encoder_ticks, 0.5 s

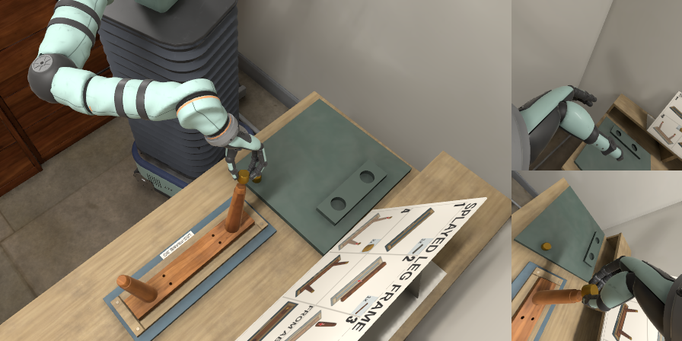R joints 36 78 -23 94 104 -76 -18, 514 -437 218, 16 -34 -93, 64 75 -16, 17, tips 13 22 105, 18 52 106, 4 52 105. L joints 116 57 -104 137 51 -80 -140, 458 23 353, 48 -79 -39, -80 -57 18, 81, tips 13 10 103, 18 -89 104, 3 -89 105. Torso joints 305. Camera 769 -854 1012, -25 46 -85, 86 51 2
2454,2939,1782,3112,3232,1186,1844,17,13,22,105,18,52,106,4,52,105,3371,2695,863,3607,2623,1135,457,81,13,10,103,18,-89,104,3,-89,105,305

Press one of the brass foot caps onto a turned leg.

2445,2941,1786,3099,3231,1193,1826,2,15,37,101,17,41,102,4,47,103,3371,2695,863,3607,2623,1135,456,81,13,10,103,18,-89,104,3,-89,105,305
